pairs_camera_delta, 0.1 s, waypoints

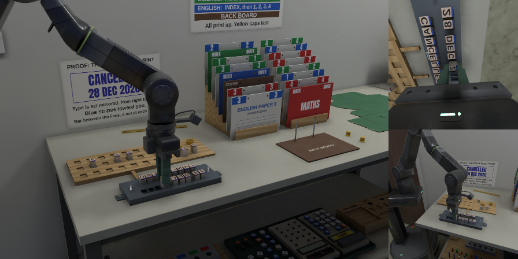R -78 120 937, 0 93 36, 45 32 -83, 19. Base. Camera 1343, 0 -93 -36

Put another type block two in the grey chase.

position x=-1 y=+5 z=+2 rotation rx=+0.0 ry=+0.6 rz=+0.3 grip=-19 | base forward=+0 left=+0 turn_left=+0.0
